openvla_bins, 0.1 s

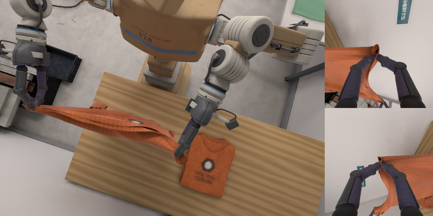R -329 -10 457, -14 97 21, 4 -20 98, 0, tips 0 -2 144, 0 8 149. L 40 109 448, -44 87 22, -14 18 -97, 0, tips 0 1 145, 0 -11 149. Base. Camera 1216, 0 -10 -99

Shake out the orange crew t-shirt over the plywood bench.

128 128 128 128 128 128 0 128 128 128 128 128 128 128 128 128 128 128 128 0 128 128 128 128 128 128 128 128 128
